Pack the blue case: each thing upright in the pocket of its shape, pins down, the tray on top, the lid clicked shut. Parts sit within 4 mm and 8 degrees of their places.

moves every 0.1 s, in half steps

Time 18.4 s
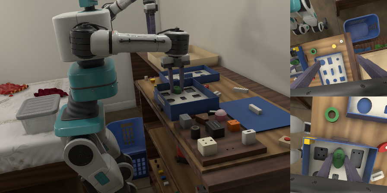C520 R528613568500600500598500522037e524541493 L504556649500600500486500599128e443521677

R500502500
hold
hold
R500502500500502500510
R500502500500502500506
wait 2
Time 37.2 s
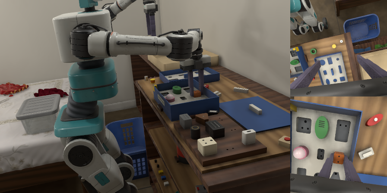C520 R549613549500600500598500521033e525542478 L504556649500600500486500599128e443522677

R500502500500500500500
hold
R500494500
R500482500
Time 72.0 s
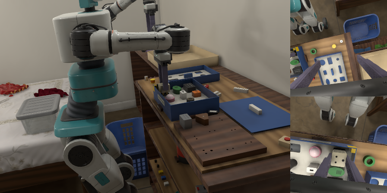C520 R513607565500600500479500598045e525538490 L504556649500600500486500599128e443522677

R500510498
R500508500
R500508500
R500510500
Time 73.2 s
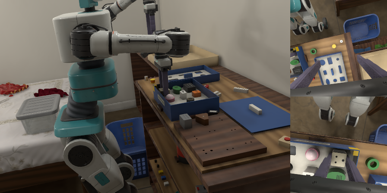C520 R513613564500600500479500598045e524541490 L504556649500600500486500599128e443522677

hold
hold
hold
R500500500500500500500
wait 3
R500500500500500500510
R500500500500500500507
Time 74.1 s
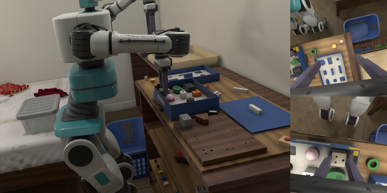C520 R513613564500600500479500598045e524541490 L504556649500600500486500599128e443522677

hold
hold
R500496500
R500486500
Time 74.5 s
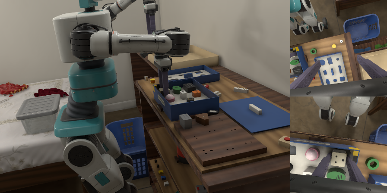C520 R513612564500600500479500598052e524541490 L504556649500600500486500599128e443522677

R500466500
R500440500
R503434493500500500506
R510454478
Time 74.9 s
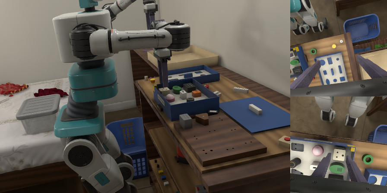C520 R513601563500600500479500598055e525535490 L504556649500600500486500599128e443522677

R520480455500500500515
R532494423
R542498396
R548500385
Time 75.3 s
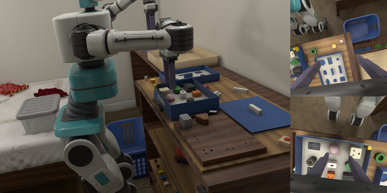C520 R519599548501600500479500598067e525534473 L504556649500600500486500599128e443522677

R547502383
R547500383
R547500383498498500500
R547500383
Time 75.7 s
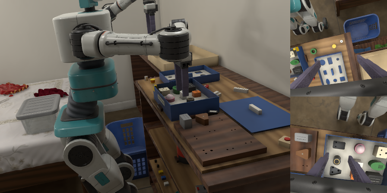C520 R531599520500600501478499598067e518534448 L504556649500600500486500599128e443522677

R547500383
R547500383
R546508388
R540524401
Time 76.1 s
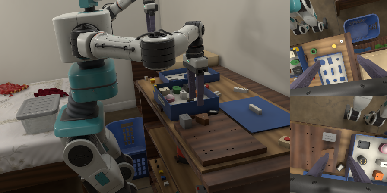C520 R541600495500600501478499598067e506534430 L504556649500600500486500599128e443522677

R530534423
R518532456
R507522482
R503510495
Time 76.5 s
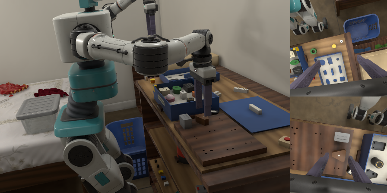C520 R544606486500600500478500598067e501536425 L504556649500600500486500599128e443522677

hold
hold
hold
R498506502
R498514502
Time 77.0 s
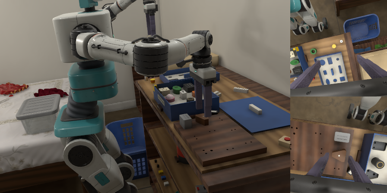C520 R544607487500600500478500598067e501537425 L504556649500600500486500599128e443522677

R498528502
R500536500e503504504
R500530500
R502516500500500500460
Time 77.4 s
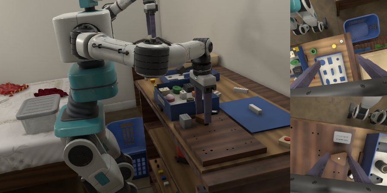C520 R544614487500600500478500598067e501538425 L504556649500600500486500599128e443522677

R500508500500500500460
R500502500500500500460
R500500500500500500460
R500498500500500500490
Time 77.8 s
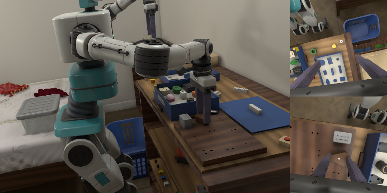C520 R544614487500600500478500598052e502538426 L504556649500600500486500599128e443522677

R500488500500500500490
R500470500500500500490
R500434502500502500500
R501404504500506500500
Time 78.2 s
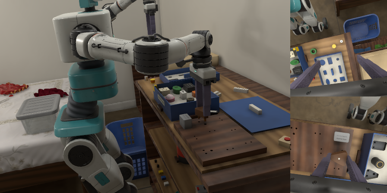C520 R545604487500600500480500598052e501536425 L504556649500600500486500599128e443522677

R502404512500526500500
R504424522500548500500
R508456533500570502500
R510484541500588502500
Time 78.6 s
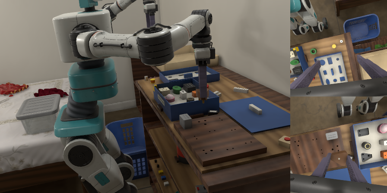C520 R546590492500600500521500598052e505531428 L504556649500600500486500599128e443522677

R510498543500594500500e526490532
R510500543500594498500
R510498543502596498500
R510500543502596500500
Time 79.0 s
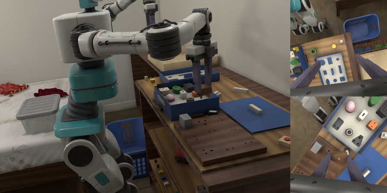C520 R547590501500600500575500567052e511529436 L504556649500600500486500599128e443522677

R510500543502596500500
R508500543500596500500
R510500543500596500500
R510500543500594500500
